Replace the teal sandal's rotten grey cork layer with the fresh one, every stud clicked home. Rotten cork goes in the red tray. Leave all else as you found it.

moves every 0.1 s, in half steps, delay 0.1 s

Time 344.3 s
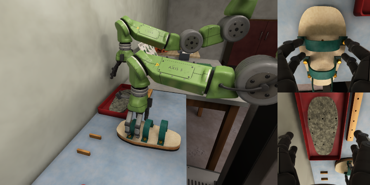C528 R486575434499600500596501471126t518426647i518574647m482574647r482426647e561525423 L503598364499600506533495594088t520553647i518449643m482449646r482552647e571531325

L507520496501500493500i500499506
L508508498496502493500t499499499
L507508496499502494500i500497504
hold
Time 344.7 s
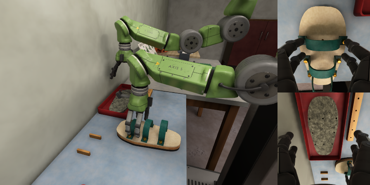C528 R485576435500600500596500470126t518426647i518574647m482574647r482426647e561525423 L503598364499600501534499594086t519552647i518450648m482449646r482552647e571530325

hold
Li500496500
L506510494502500495500i500495500
L512502493500500496500i500495499
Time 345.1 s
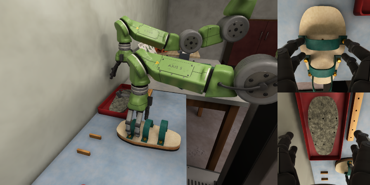C528 R485575434500600500596500471126t518426647i518574647m482574647r482426647e561525423 L503597364499600502534499594085t519551646i518450649m482449646r482552647e571530325

L520494491496498497500
L540490485i500496499
L558492480t500497500i500497499m500503500r500498500
L559498479t500496500i500505499m500504500r500496500
